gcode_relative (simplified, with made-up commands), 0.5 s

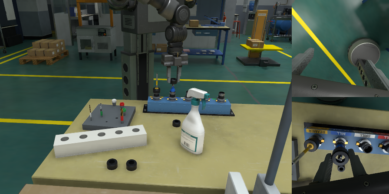R 467 -219 160, 0 0 -100, 41 91 0, 34. L 375 510 441, 0 0 -100, 0 -100 0, 110. Base. Camera 1182 -933 503, -73 56 -39, 61 79 0

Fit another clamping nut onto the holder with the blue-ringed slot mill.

T1 G91 G1 X0.3 Y0.1 Z-38.4 A0.0 B0.0 C0.0 S25.1
